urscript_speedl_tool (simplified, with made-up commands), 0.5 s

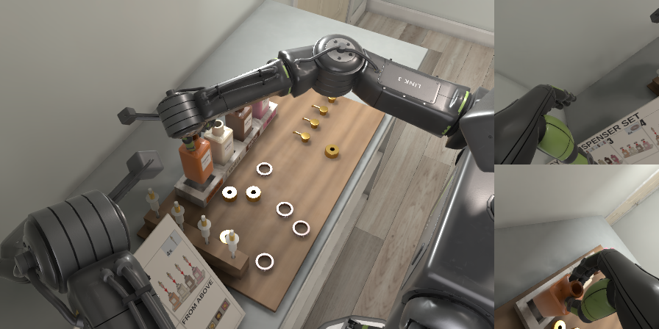R -122 733 656, 1 100 5, 5 -5 100, 21, tips 15 30 124, 24 65 125, 7 65 125, -10 43 56, -22 42 51. L -216 509 243, 0 100 0, 86 0 -51, 96, tips 15 12 123, 21 -106 124, 4 -106 125, -13 -107 122, -28 -104 102. Base. Camera 920, -1 78 63, 100 1 0

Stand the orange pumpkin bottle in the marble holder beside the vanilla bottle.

right: speedl(in_tool([-0.002, -0.003, 0.017, 0.10, 0.02, 0.02]), a=5)
right: rq_move(241)
right: set_thumb([0.000, 0.000, 0.000])
right: set_index([0.000, 0.000, 0.000])
right: set_middle([0.000, 0.000, 0.000])
right: set_ring([0.000, 0.000, 0.000])
right: set_little([0.000, 0.000, 0.000])
left: speedl(in_tool([0.000, 0.000, 0.000, 0.00, 0.00, 0.00]), a=5)
left: rq_move(0)
left: set_thumb([0.000, 0.000, 0.000])
left: set_index([0.000, 0.000, 0.000])
left: set_middle([0.000, 0.000, 0.000])
left: set_ring([0.000, 0.000, 0.000])
left: set_little([0.000, 0.000, 0.000])
set_base([0.000, 0.000, 0.000])
